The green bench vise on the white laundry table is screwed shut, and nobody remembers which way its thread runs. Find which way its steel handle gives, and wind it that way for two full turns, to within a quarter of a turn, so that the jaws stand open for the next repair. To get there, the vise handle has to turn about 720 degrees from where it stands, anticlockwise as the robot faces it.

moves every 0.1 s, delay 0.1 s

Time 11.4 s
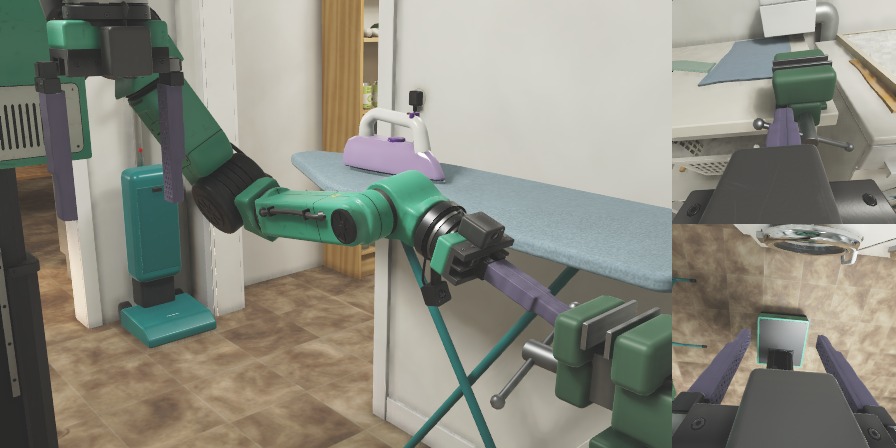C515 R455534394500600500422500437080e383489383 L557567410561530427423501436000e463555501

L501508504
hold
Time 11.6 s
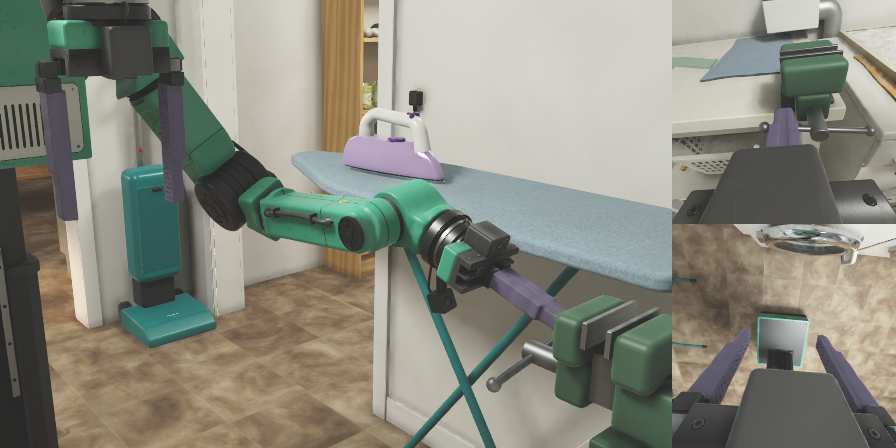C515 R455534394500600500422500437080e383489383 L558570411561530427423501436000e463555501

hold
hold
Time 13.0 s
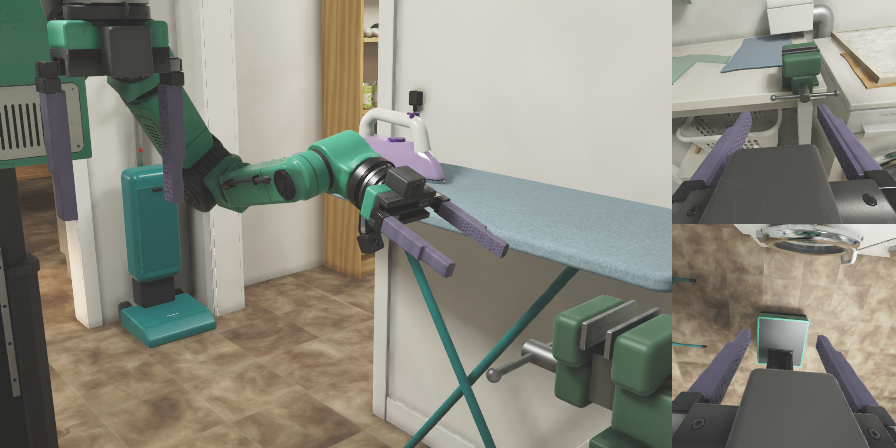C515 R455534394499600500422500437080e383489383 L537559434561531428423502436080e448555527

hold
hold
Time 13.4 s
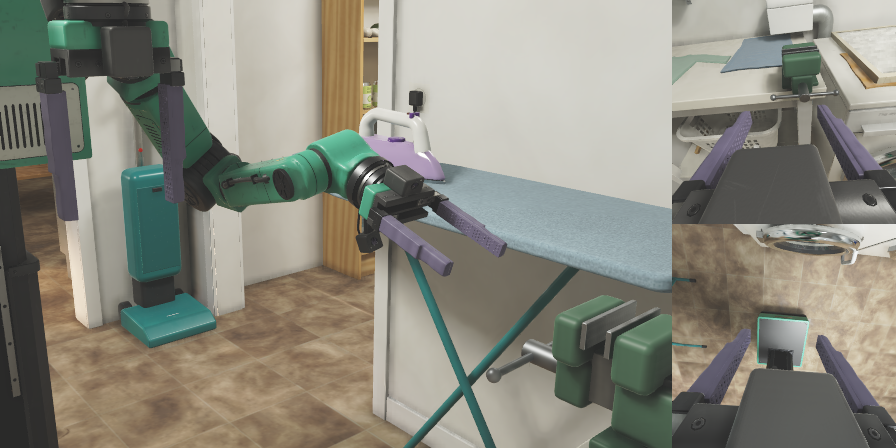C515 R455534394499600500422500437080e383489383 L537558434561531427423502436080e447555527

hold
hold
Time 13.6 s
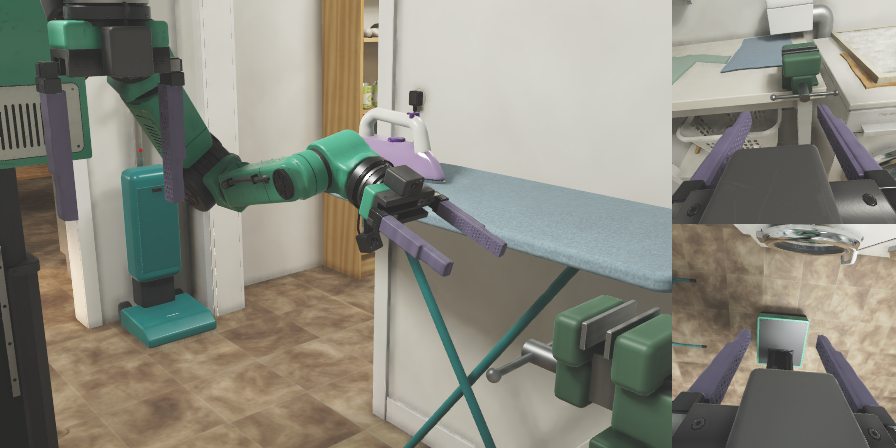C515 R455534394499600500422500437080e383489383 L537559434561531427423502436080e447555527

hold
hold
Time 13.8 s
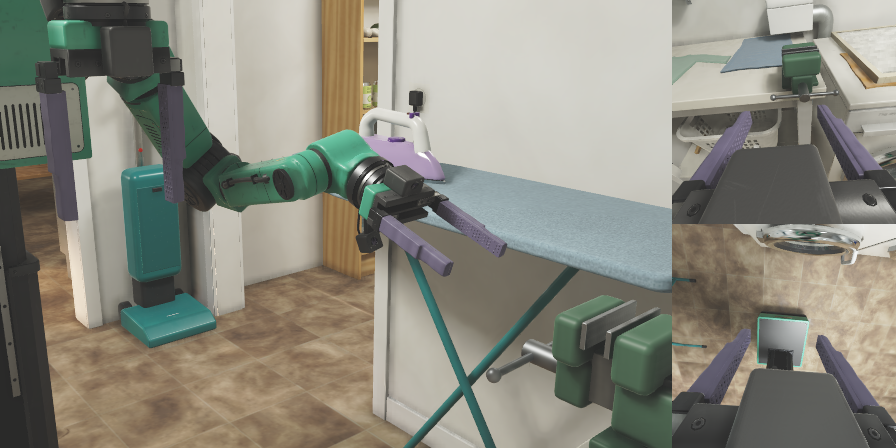C515 R455534394499600500422500437080e383489383 L537559434561531427423502436080e447555527

done
